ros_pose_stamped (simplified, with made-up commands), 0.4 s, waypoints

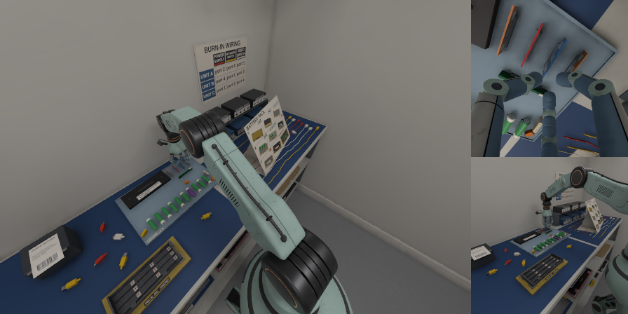R 640 -106 61, 0 0 -100, 3 -100 0, 21, tips 0 -19 147, 16 9 146, -16 9 146. Base. Camera 26 149 680, 47 -53 -70, -75 -66 0
pose: {position: {x: 0.6401, y: -0.1060, z: 0.0612}, orientation: {x: 1.000, y: 0.014, z: 0.001, w: 0.002}}
gripper: {position: 0.0211}
thumb: {thumb_x: 0.0000, thumb_y: -0.0188, thumb_z: 0.1468}
index: {index_x: 0.0159, index_y: 0.0090, index_z: 0.1462}
middle: {middle_x: -0.0163, middle_y: 0.0090, middle_z: 0.1463}
base: {forward: 0.0000, left: 0.0000, turn_left: 0.000}

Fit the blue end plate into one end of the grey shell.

pose: {position: {x: 0.6421, y: -0.1028, z: 0.0309}, orientation: {x: 1.000, y: 0.014, z: 0.001, w: 0.003}}
gripper: {position: 0.0212}
thumb: {thumb_x: 0.0000, thumb_y: -0.0189, thumb_z: 0.1468}
index: {index_x: 0.0160, index_y: 0.0090, index_z: 0.1462}
middle: {middle_x: -0.0160, middle_y: 0.0090, middle_z: 0.1463}
base: {forward: 0.0000, left: 0.0001, turn_left: 0.000}
